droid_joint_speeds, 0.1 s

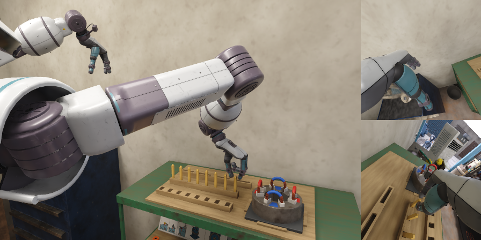R joints -52 134 38 85 86 -86 143, 710 -518 120, 0 0 -100, -31 -95 0, 6, tips 21 39 153, 24 77 155, 8 54 92. L joints 129 41 -80 88 -100 90 -134, 772 180 591, 0 0 -100, -100 0 0, 119, tips 21 14 152, 30 -130 154, 6 -130 154. Torso joints 528. Base. Camera -310 -597 582, 93 30 -20, 30 -95 -3

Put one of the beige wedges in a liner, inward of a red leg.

[-0.01, 0.00, -0.01, 0.01, 0.00, 0.01, 0.01, 0.99, 0.000, 0.013, 0.000, -0.005, -0.010, 0.000, 0.000, 0.000, 0.000, 0.00, 0.00, 0.00, 0.00, 0.00, 0.00, 0.00, 0.00, 0.000, 0.000, 0.000, 0.000, 0.000, 0.000, 0.000, 0.000, 0.000, 0.000, 0.000, 0.000, 0.00]
